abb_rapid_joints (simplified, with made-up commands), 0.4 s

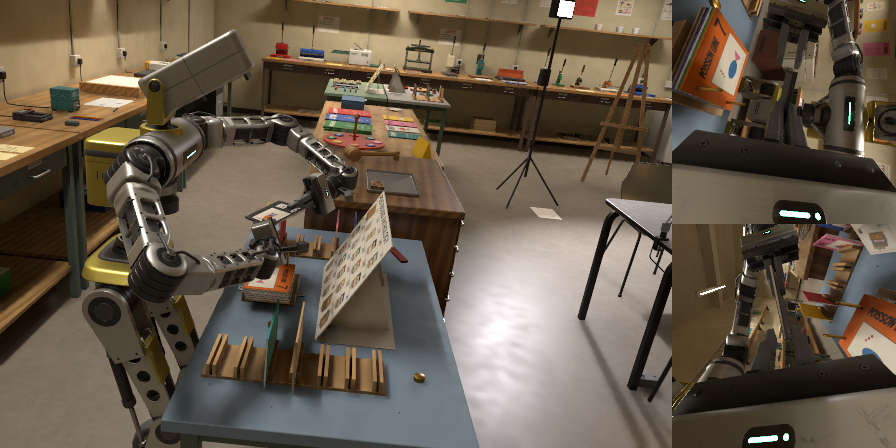R joints 53 58 -81 118 -9 33 136, 333 -21 206, -4 100 1, 38 2 -92, 22. L joints 92 42 -109 84 -13 86 147, 368 92 225, -65 -70 -29, -38 -3 92, 4. Torso joints 437. Base. Camera 512 -1387 742, -1 94 -35, 99 5 10
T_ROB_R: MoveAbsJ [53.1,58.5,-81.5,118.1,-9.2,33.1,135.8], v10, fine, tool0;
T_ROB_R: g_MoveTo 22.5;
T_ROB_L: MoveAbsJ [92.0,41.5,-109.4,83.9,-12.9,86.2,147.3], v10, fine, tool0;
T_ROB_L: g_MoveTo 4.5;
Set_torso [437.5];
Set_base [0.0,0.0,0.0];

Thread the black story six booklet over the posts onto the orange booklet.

T_ROB_R: MoveAbsJ [54.4,52.4,-83.2,118.3,-10.5,26.7,136.9], v100, fine, tool0;
T_ROB_L: MoveAbsJ [92.0,41.4,-109.4,83.8,-12.9,86.2,147.3], v10, fine, tool0;
T_ROB_L: g_MoveTo 0.5;
